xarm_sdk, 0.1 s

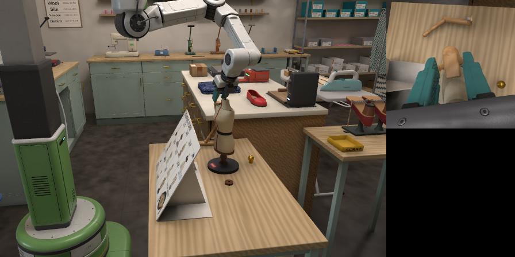R 681 -20 315, -15 55 -82, 97 25 0, 34. Base. Camera 388 -1271 654, 13 93 -35, 99 -14 -1
arm.set_servo_cartesian([681.5, -20.0, 314.5, -179.9, -35.0, 104.6])
arm.set_gripper_position(304)
base.move(0.0, 0.0, 0.0)

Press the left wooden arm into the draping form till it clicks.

arm.set_servo_cartesian([681.4, -19.7, 315.9, -179.9, -35.0, 104.6])
base.move(0.0, 0.1, 0.0)
